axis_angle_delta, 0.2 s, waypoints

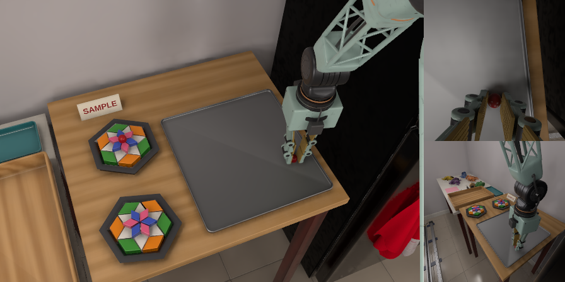R 720 -191 31, 0 0 -100, -26 -97 0, 21. Camera 184 319 1026, 53 -25 -81, -38 -92 4

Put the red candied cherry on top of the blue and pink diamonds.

position: 0.4 0.9 3.0; rotation: 0.07 0.24 -0.97 0.8; gripper: 2.0
